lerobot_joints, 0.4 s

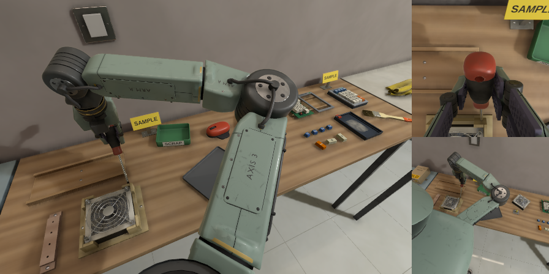R joints 48 107 -76 115 -86 88 66, 711 94 144, 31 1 -95, 5 -100 0, 31. Torso joints 605. Base. Head -20 44. Camera 233 -28 538, 68 -25 -70, -34 -94 0
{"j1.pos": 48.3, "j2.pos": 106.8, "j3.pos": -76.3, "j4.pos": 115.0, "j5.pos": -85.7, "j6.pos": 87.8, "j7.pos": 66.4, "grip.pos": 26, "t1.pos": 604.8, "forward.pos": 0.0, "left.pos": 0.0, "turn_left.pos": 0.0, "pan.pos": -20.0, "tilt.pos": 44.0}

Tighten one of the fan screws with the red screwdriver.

{"j1.pos": 48.5, "j2.pos": 108.7, "j3.pos": -71.9, "j4.pos": 113.3, "j5.pos": -73.8, "j6.pos": 94.5, "j7.pos": 65.8, "grip.pos": 23, "t1.pos": 604.8, "forward.pos": -0.2, "left.pos": 0.1, "turn_left.pos": 0.0, "pan.pos": -20.0, "tilt.pos": 44.0}
